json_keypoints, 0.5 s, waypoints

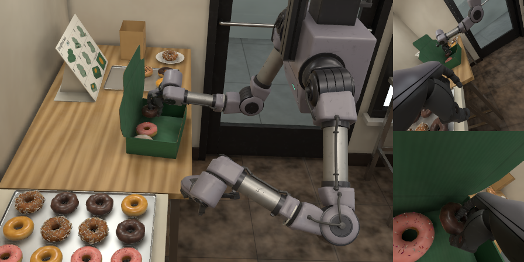R 519 -392 903, -1 0 -100, 57 -82 -1, 15, tips 15 25 124, 22 67 125, 5 45 66, -12 41 59, -27 39 53. L 360 261 1004, 3 -17 -98, -16 97 -17, 30, tips 15 -16 124, 23 -77 126, 5 -44 74, -11 -40 66, -27 -37 60. Base. Camera 442 1213 1922, -5 -82 -57, -100 3 5
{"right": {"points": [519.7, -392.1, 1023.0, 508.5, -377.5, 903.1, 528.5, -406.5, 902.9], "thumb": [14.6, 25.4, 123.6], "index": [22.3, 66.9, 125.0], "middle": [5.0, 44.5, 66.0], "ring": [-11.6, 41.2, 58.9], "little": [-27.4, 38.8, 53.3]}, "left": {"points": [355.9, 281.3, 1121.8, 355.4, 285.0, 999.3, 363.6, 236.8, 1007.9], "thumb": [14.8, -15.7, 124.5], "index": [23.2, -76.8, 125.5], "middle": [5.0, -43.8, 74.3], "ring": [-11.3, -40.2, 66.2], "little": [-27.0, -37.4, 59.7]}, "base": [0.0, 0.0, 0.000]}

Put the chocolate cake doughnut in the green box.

{"right": {"points": [519.1, -392.0, 982.3, 508.6, -377.6, 862.3, 528.8, -406.8, 862.3], "thumb": [14.6, 24.4, 123.6], "index": [22.3, 68.0, 125.1], "middle": [5.0, 44.5, 65.9], "ring": [-11.4, 41.2, 58.8], "little": [-27.2, 38.8, 53.3]}, "left": {"points": [356.6, 281.3, 1122.0, 356.1, 284.9, 999.5, 364.2, 236.8, 1008.1], "thumb": [14.9, -15.2, 124.5], "index": [23.1, -76.9, 125.5], "middle": [5.0, -43.7, 74.2], "ring": [-11.2, -40.2, 66.1], "little": [-26.8, -37.4, 59.9]}, "base": [0.1, -0.3, 0.000]}
